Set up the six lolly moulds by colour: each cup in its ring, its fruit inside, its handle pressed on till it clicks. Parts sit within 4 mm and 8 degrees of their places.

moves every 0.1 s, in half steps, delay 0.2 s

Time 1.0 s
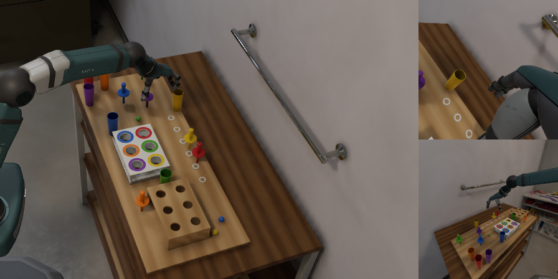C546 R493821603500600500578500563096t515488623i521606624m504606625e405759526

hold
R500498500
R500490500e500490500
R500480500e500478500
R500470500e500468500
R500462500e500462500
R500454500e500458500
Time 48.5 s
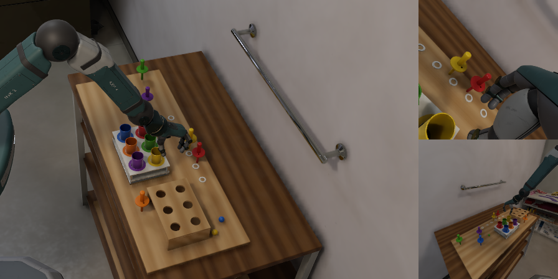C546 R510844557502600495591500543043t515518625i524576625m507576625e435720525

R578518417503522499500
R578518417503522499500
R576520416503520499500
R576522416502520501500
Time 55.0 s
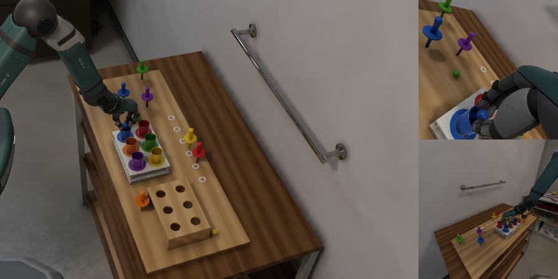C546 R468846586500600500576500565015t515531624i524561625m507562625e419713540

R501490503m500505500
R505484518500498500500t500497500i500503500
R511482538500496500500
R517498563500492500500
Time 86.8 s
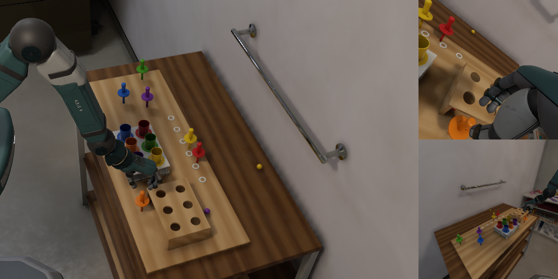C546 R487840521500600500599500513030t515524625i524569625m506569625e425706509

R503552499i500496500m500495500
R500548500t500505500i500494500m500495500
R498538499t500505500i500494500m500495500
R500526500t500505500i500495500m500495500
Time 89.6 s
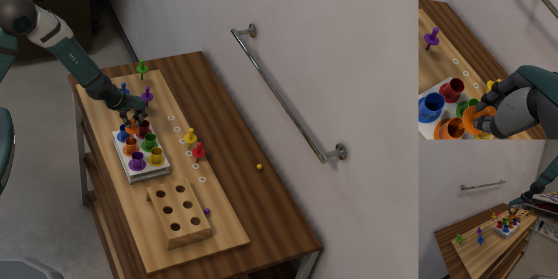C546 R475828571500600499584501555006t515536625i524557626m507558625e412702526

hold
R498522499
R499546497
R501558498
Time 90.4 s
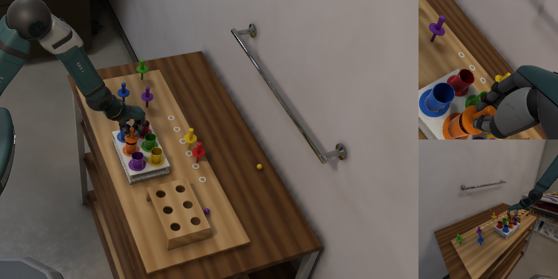C546 R474840571500600499584501555006t516536625i524557626m507557625e418708530

R500538500500500500500
R499538497
R497534497t499507498
hold
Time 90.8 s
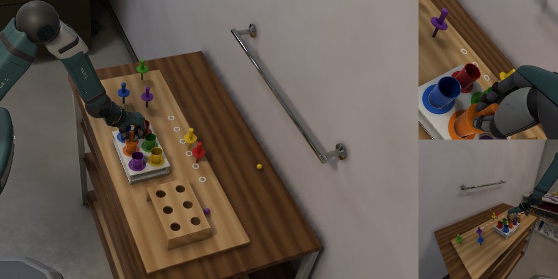C546 R474845572500600500584499555005t517537625i524557625m507557625e423712533

hold
R501522498
R502512496
R502510496
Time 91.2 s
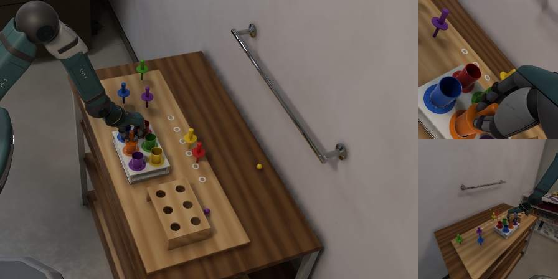C546 R474845572500600500584500555005t516537624i524557625m507557625e423712534

hold
hold
R501510498
hold
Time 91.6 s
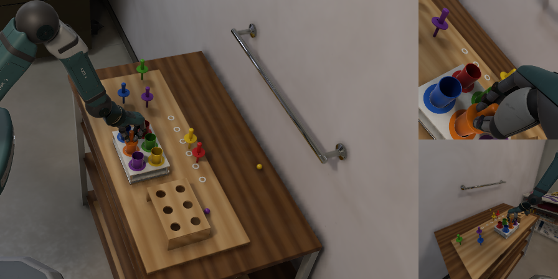C546 R474845572500600500584500555005t516537624i524557625m507557625e422712533

hold
hold
hold
R499520497
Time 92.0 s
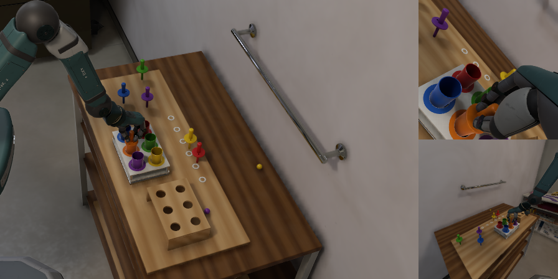C546 R474845572500600500584500555005t516537624i524557625m507557625e423712533

R499530497
R499538497
R499546497
R500548496
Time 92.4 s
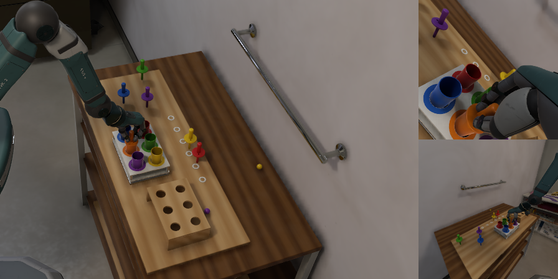C546 R474845572501600501584499555005t516537624i524557625m507557625e423712533

R505504504500500500500
hold
hold
R502508496
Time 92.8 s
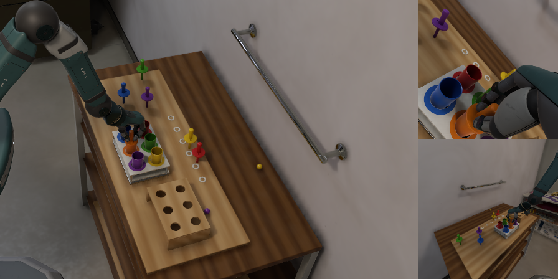C546 R475845573500600501584500554006t516536625i524557625m506557625e422712533

hold
hold
hold
R501512494
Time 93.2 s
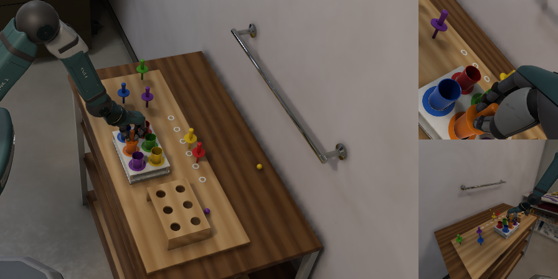C546 R475845572500600501584499554005t516536625i524557625m506557625e422712533

R502516492497500501500
R501518494
hold
hold
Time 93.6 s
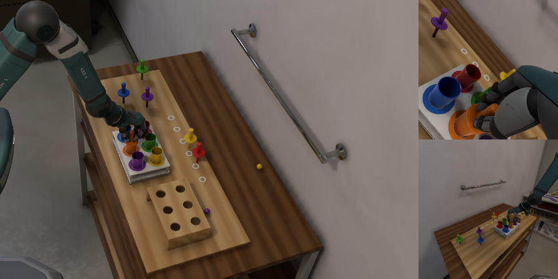C546 R474845572500600500584500554005t516536624i524557625m507557625e423712533

hold
hold
hold
hold
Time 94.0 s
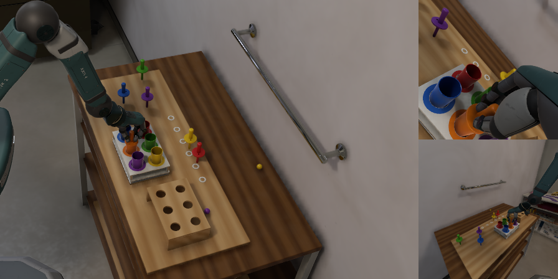C546 R474845572500600500584500555005t516536624i524557625m507557625e423712533

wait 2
R502514496t500505499
R502512496t500502500i500499500m500499500
Rt500499500i500501500m500501500
Rt500497500i500503500m500504500
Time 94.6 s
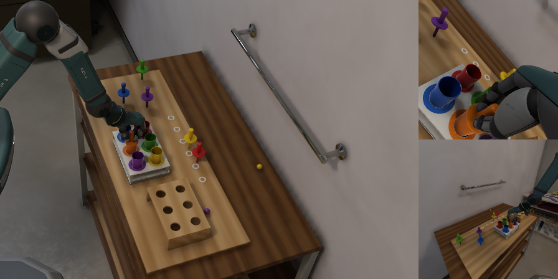C546 R474845572500600500584500554005t516536624i524557625m507557625e423712533

R501512498t500494500i500505500m500506500
R501506498t499482500i502519500m500515500
R502482496t499475499i500519499m500518500
R500454491501502498500t498475499i500521499
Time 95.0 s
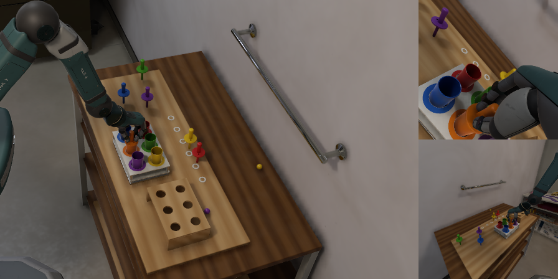C546 R474845571500600500584500554009t517535624i524558625m507560625e423712533

R494440466506506492500t499489499i499509499m500507500
R488450435509512486500t499501501i499502501
R491492414511516481500i500497501
R497534406511520476500t500505501
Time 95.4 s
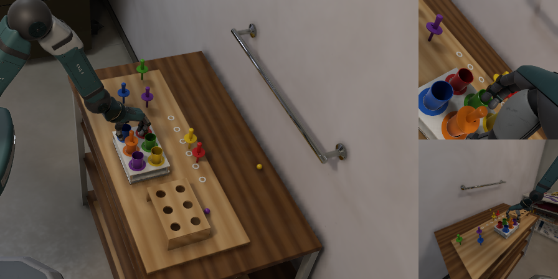C546 R474838569502600502585497553052t515511623i524580624m507577625e418706529

R494558403511522476500
R489560400507522479500
R483556402504522486500
R485552407500522496500
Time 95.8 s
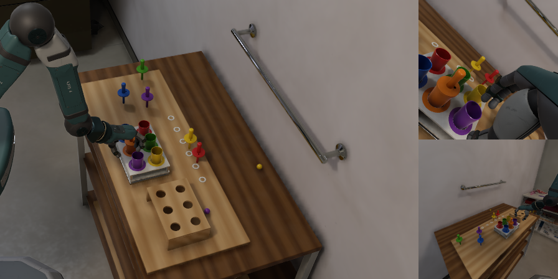C546 R473841550518598509589480540046t515516625i524577625m507577625e424709524

R485550412497522507500
R484550416496522514500
R483546431499518502500
R484540449502514486500
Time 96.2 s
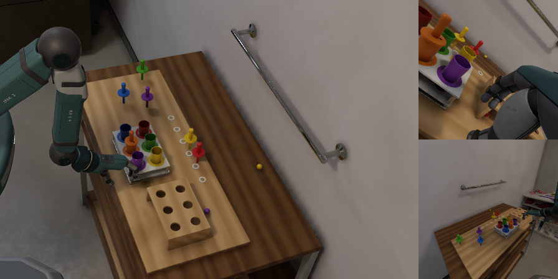C546 R470853531523597506594476525045t515516625i524577625m507577625e438720519

R488528468504508473500
R492518483503504469500
R494510493504502473500
R496506498503500479500
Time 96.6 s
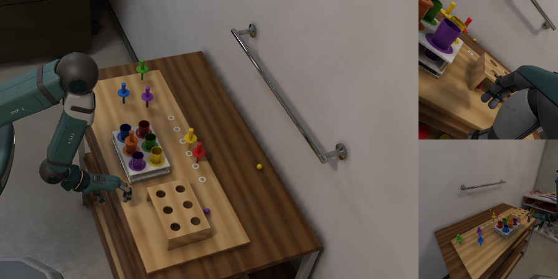C546 R467861520530595505594469515045t515516625i524577625m507577625e448734513

R498504499501500487500
hold
hold
hold
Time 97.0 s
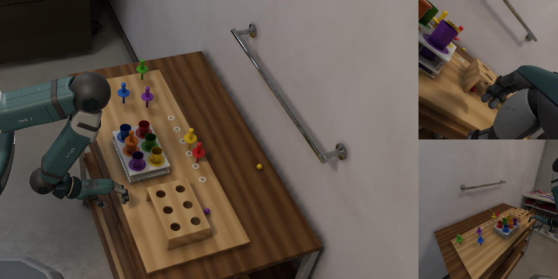C546 R466862519544589507588455513045t515516625i524577625m507577625e454747514

Rt505502500i500504500
Rt530517498i501520499m500513503
Rt550539485i502541491m500539500
Rt549559468i502554478m499561488
Rt521568455i501543477m498560476
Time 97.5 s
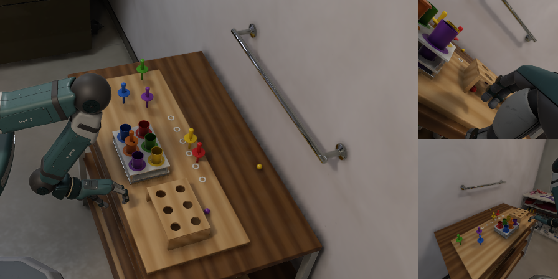C546 R466862519545589507588455513046t523519625i524582625m507579626e454747514

Rt489557460m498539477
Rt483534475i500510492
Rt489513490i501507494m499506494
Rt496504497m499503497
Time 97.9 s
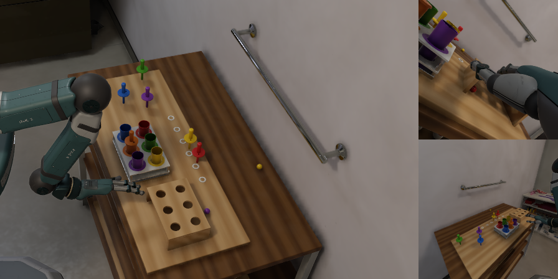C546 R466862519545589507588455513036t569590583i526637603m505647608e454747514

R500512500t498501500
R500536500t498500501m500501499
R500554500
R500562500
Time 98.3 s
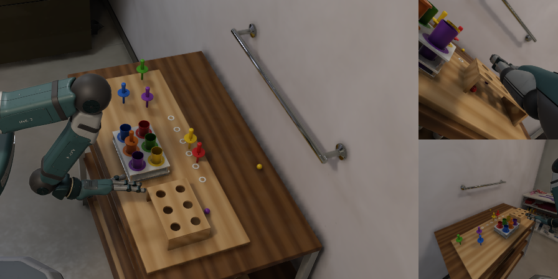C546 R466863519545589507588455513029t556604573i527644597m504653602e455748514

R502566501
R504566502
R512556503
R523542508500498500500
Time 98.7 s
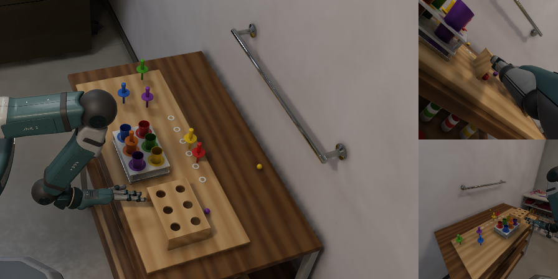C546 R466876519545589507588455513030t555604574i527644597m504653602e458762514

R534526511
R544512514500498500500
R551502513
R556498508500500500500
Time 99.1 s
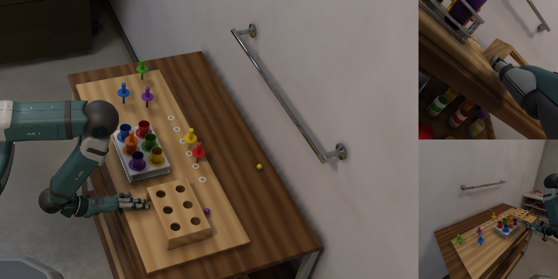C546 R471885521545589507588454514030t555604574i527644597m504653602e459770515

R541498497500502500500
R512500484500506500500
R495500467500508500500
R502500453500512500500
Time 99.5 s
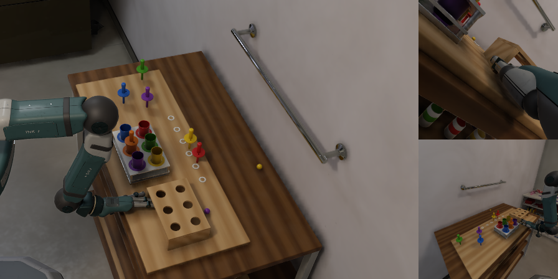C546 R482885522545589507588454514030t555604574i527644597m504653602e458766515

R514500445500514500500
R522500446500514500500
R518500460500510500500
hold
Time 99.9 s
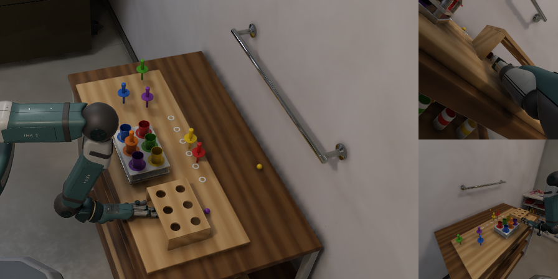C546 R482885514545589503589454507030t555604574i527644597m504653602e459767508

hold
R501500498
hold
hold
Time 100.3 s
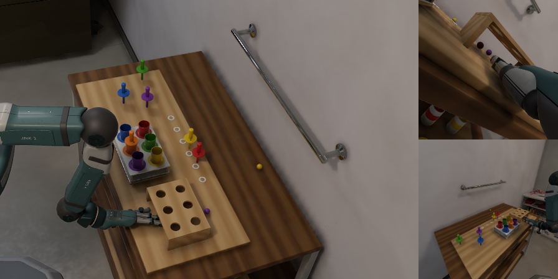C546 R485885509545589501589454503030t555604574i527644597m504653602e459766504

hold
hold
hold
hold
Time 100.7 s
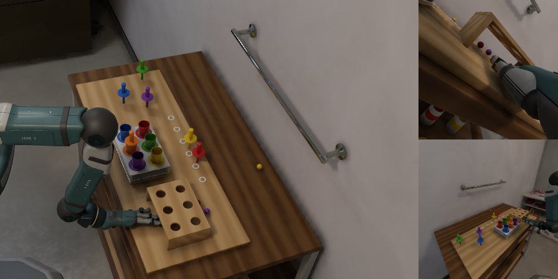C546 R485886508546589501589454503030t555604574i527644597m504653602e459766504

hold
hold
hold
hold
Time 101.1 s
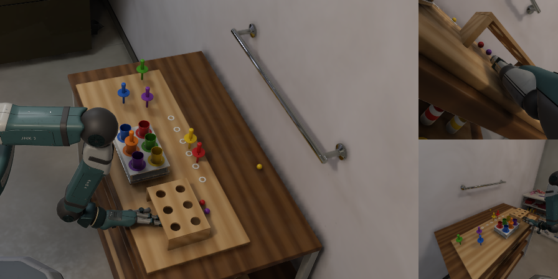C546 R485886508546589501589454503030t555604574i527644597m504653602e459766504

hold
hold
R517500510500498500500
R536500521500496500500
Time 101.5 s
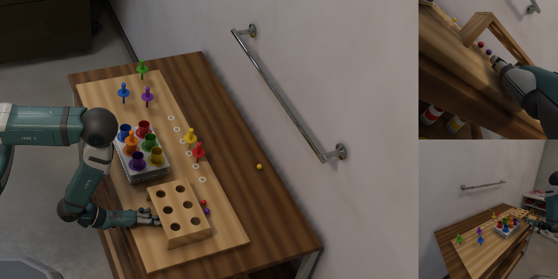C546 R485886508546589501589454503030t555604574i527644597m504653602e459766504

R548500529500494500500
R553500533500492500500
R554500531500494500500
R553498529500494500500
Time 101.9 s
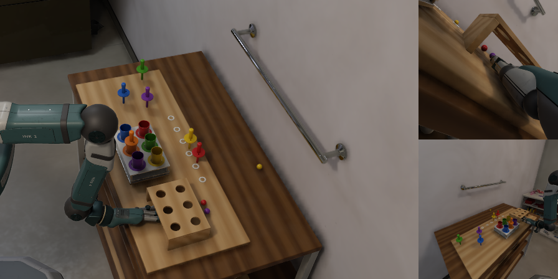C546 R491886512545589503589454505030t555604574i527644597m504653602e459765506

R550498525
R545498523501496498500
R538500518
R533500515500498500500
